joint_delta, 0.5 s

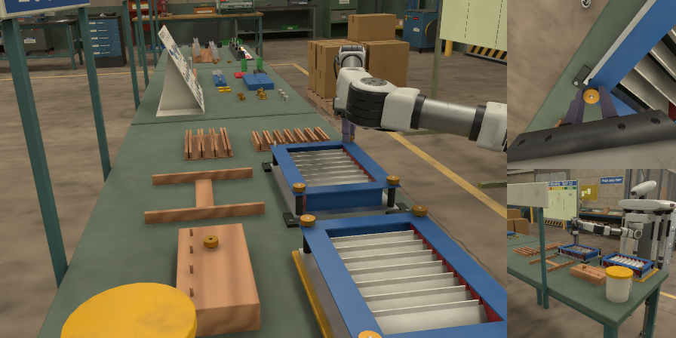R joints 26 96 85 82 84 96 112, 470 -536 81, 0 0 -100, 64 77 0, 26. Torso joints 676. Base. Camera 897 719 488, -11 -93 -36, -99 13 -3

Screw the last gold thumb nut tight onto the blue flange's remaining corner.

R495515488498487514502512 B500500500
